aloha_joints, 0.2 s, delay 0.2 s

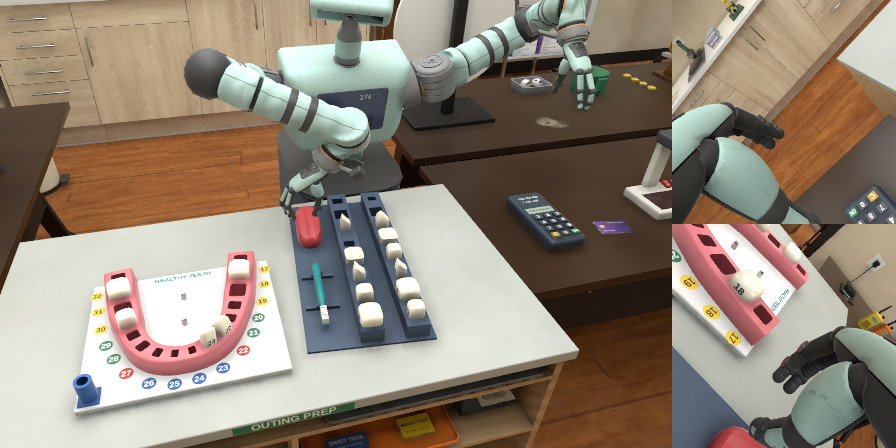R joints 129 56 -105 116 -121 129 -57, 447 -192 109, -2 -1 -100, -5 -100 1, 34, tips 13 16 104, 18 63 105, 3 63 106. L joints 98 124 -53 116 135 -92 51, 417 415 292, 0 0 -100, -100 0 0, 81, tips 13 10 103, 18 -89 104, 3 -90 105. Torso joints 148. Base. Camera 1347 -363 733, -79 21 -58, 26 97 0
[1.712, 2.166, -0.932, 2.023, 2.365, -1.597, 0.886, 1.00, 0.013, 0.010, 0.103, 0.018, -0.089, 0.104, 0.003, -0.090, 0.105, 2.243, 0.978, -1.840, 2.026, -2.118, 2.260, -0.994, 0.42, 0.013, 0.016, 0.104, 0.018, 0.063, 0.105, 0.003, 0.063, 0.106, 0.148, 0.000, 0.000, 0.000]

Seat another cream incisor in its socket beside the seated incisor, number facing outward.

[1.712, 2.166, -0.930, 2.025, 2.365, -1.598, 0.889, 1.00, 0.013, 0.010, 0.103, 0.018, -0.089, 0.104, 0.003, -0.090, 0.105, 2.204, 0.718, -1.712, 1.907, -2.026, 2.310, -0.795, 0.43, 0.013, 0.016, 0.104, 0.018, 0.063, 0.105, 0.003, 0.063, 0.106, 0.148, 0.000, 0.000, 0.000]
